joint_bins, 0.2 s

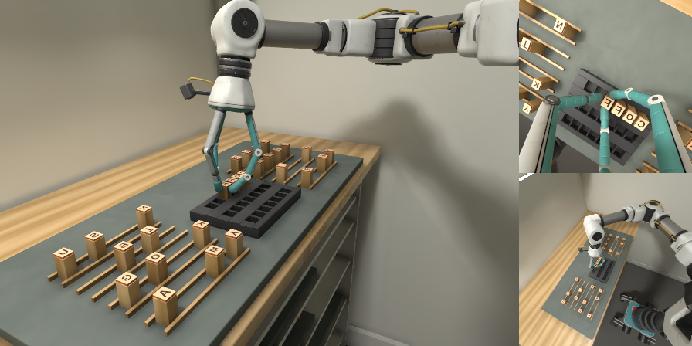R joints 87 52 -81 101 -88 84 -41, 523 -143 63, 3 20 -98, -1 -98 -20, 18, tips 0 -13 197, 15 6 199, -15 7 199. Torso joints 306. Base. Camera 154 386 339, 45 -82 -36, -88 -48 -1

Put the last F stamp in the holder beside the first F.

128 128 128 128 128 128 128 23 128 126 129 131 129 129 125 129 128 128 128 128 128
